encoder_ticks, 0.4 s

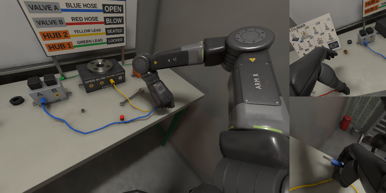R joints 132 48 -134 103 -61 106 45, 386 -356 37, 2 -31 -95, -100 -7 0, 4, tips 19 33 107, 18 59 108, 6 45 62, -10 42 56, -22 42 51. L joints 127 81 -74 123 -84 88 -119, 413 301 240, 5 -30 -95, -99 -17 0, 96, tips 15 12 123, 21 -106 124, 4 -106 125, -13 -107 122, -28 -104 102. Torso joints 169. Base. Head -33 36. Camera 157 -48 432, 56 -44 -70, -54 -84 10
3551,2593,528,3218,1352,3259,2562,4,19,33,107,18,59,108,6,45,62,-10,42,56,-22,42,51,3490,2965,1206,3445,1087,3047,689,96,15,12,123,21,-106,124,4,-106,125,-13,-107,122,-28,-104,102,169,0,0,2048,1672,2457

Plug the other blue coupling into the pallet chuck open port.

3545,2491,587,3244,1324,3276,2478,0,19,39,103,19,52,105,6,45,63,-10,43,55,-22,42,51,3491,2965,1207,3445,1088,3048,689,96,15,12,123,21,-106,124,4,-106,125,-13,-107,122,-28,-104,102,169,0,0,2048,1674,2457
